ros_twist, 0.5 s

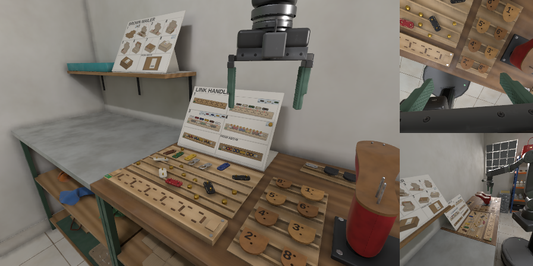R 422 -266 307, 0 0 -100, 0 -100 0, 110. Base. Camera 42 -202 381, 93 15 -35, 15 -99 -1

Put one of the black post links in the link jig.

twist: {linear: {x: 0.101, y: 0.008, z: -0.123}, angular: {x: 0.00, y: 0.00, z: 0.02}}
gripper: {position: 0.073}
cmd_vel: {linear: {x: 0.000, y: 0.001}, angular: {z: 0.000}}
